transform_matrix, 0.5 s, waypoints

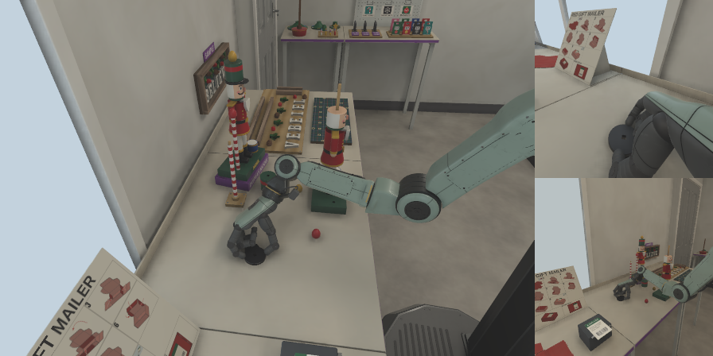R 685 74 6, -19 46 -87, 92 38 1, 32, tips 21 21 134, 21 92 135, 8 53 87, -13 49 78. Base. Camera 500 656 739, 19 -77 -61, -98 -21 -3
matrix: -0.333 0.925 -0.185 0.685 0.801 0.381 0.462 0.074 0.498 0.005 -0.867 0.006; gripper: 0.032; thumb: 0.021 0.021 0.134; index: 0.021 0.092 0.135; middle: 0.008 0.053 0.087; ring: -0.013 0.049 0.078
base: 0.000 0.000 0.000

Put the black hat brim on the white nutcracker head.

matrix: -0.332 0.924 -0.189 0.684 0.801 0.382 0.461 0.075 0.498 0.002 -0.867 0.024; gripper: 0.017; thumb: 0.021 0.026 0.132; index: 0.021 0.087 0.133; middle: 0.008 0.053 0.082; ring: -0.013 0.050 0.074
